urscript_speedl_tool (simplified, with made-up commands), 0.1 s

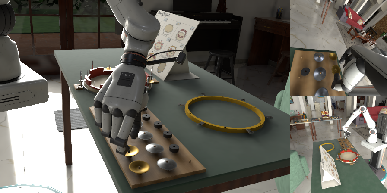R -17 384 610, 0 100 1, -26 1 -97, 28, tips 23 32 155, 23 101 156, 9 62 105, -14 57 94, -30 55 85. Base. Camera 426, 2 38 92, 100 -6 0

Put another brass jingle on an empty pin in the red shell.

speedl(in_tool([0.002, -0.006, 0.025, 0.00, 0.00, 0.00]), a=5)
rq_move(203)
set_thumb([0.000, 0.000, 0.000])
set_index([0.000, 0.000, 0.000])
set_middle([0.000, 0.000, 0.000])
set_ring([0.000, 0.000, 0.000])
set_little([0.000, 0.000, 0.000])
set_base([0.000, 0.000, 0.00])
